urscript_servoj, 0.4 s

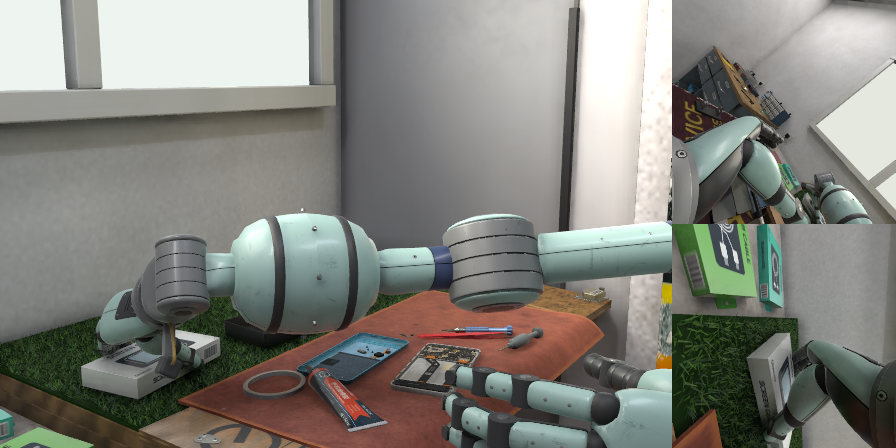R joints 81 17 -62 29 7 -80 19, 750 -450 17, -28 -69 -67, 92 -39 2, 84, tips 14 0 126, 20 103 124, 4 94 125, -13 100 121. L joints 37 37 -48 145 -6 -61 138, 464 15 158, 41 -91 -2, -91 -41 -9, 96, tips 15 12 123, 21 -106 124, 4 -106 125, -13 -107 122. Torso joints 158. Camera 643 459 344, -12 -98 -18, -99 12 -1
servoj([1.4097, 0.3033, -1.0884, 0.5121, 0.1200, -1.3906, 0.3364]) # right
rq_move(32) # right
set_thumb([0.014, 0.000, 0.126]) # right
set_index([0.020, 0.103, 0.124]) # right
set_middle([0.004, 0.094, 0.125]) # right
set_ring([-0.013, 0.100, 0.121]) # right
servoj([0.6409, 0.6445, -0.8396, 2.5334, -0.1060, -1.0584, 2.4089]) # left
rq_move(0) # left
set_thumb([0.015, 0.012, 0.123]) # left
set_index([0.021, -0.106, 0.124]) # left
set_middle([0.004, -0.106, 0.125]) # left
set_ring([-0.013, -0.107, 0.122]) # left
set_torso([0.158])

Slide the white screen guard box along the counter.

servoj([1.4476, 0.3411, -1.0693, 0.6053, 0.1270, -1.4733, 0.2842]) # right
rq_move(198) # right
set_thumb([0.017, 0.041, 0.121]) # right
set_index([0.021, 0.074, 0.128]) # right
set_middle([0.004, 0.078, 0.124]) # right
set_ring([-0.013, 0.091, 0.121]) # right
